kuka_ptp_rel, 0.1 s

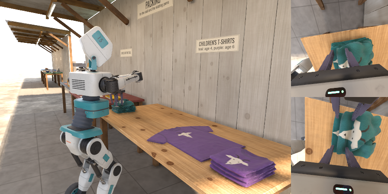R joints 98 -2 -97 84 -89 80 17, 434 98 92, 13 5 -99, 93 -36 11, 48. L joints 109 48 -114 101 -78 71 118, 484 217 92, 7 -12 -99, 93 -35 11, 48. Torso joints 294. Base. Camera -894 -1310 506, 77 62 -18, 63 -78 0

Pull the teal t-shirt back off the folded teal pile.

R: PTP_REL {A1 -0.27, A2 -0.09, A3 -0.24, A4 -0.11, A5 -0.23, A6 -0.26, A7 0.01}
L: PTP_REL {A1 -0.14, A2 -0.01, A3 -0.05, A4 0.00, A5 -0.12, A6 -0.15, A7 0.02}
